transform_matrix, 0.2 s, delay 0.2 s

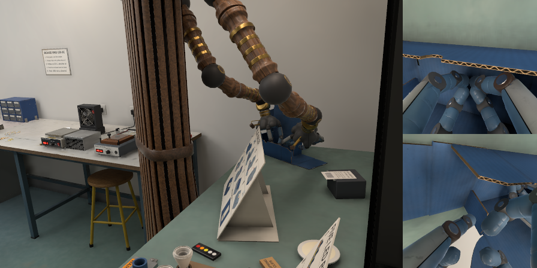R 553 -146 67, 29 63 -72, 27 66 70, 15, tips 0 0 179, 34 0 132, 0 35 132, -34 0 133. L 499 14 23, 6 -33 -94, -82 53 -24, 8, tips 0 13 178, 15 0 178, 0 -15 179, -13 1 178. Base. Camera -517 -1513 629, 35 90 -27, 92 -38 -5
right matrix: -0.919 0.266 0.291 0.553 0.394 0.665 0.635 -0.146 -0.025 0.698 -0.716 0.067; gripper: 0.015; thumb: 0.000 0.000 0.179; index: 0.034 0.000 0.132; middle: 0.000 0.035 0.132; ring: -0.034 0.000 0.133
left matrix: -0.575 -0.816 0.062 0.499 -0.783 0.527 -0.330 0.014 0.237 -0.239 -0.942 0.023; gripper: 0.008; thumb: 0.000 0.013 0.178; index: 0.015 0.000 0.178; middle: 0.000 -0.015 0.179; ring: -0.013 0.001 0.178
base: 0.000 0.000 0.000

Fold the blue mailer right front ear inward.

right matrix: -0.988 0.123 0.097 0.497 0.157 0.785 0.600 -0.208 -0.002 0.607 -0.794 0.069; thumb: 0.000 0.001 0.179
left matrix: -0.574 -0.816 0.063 0.498 -0.782 0.525 -0.335 0.013 0.241 -0.242 -0.940 0.013; gripper: 0.025; thumb: 0.000 0.029 0.185; ring: -0.022 0.006 0.182
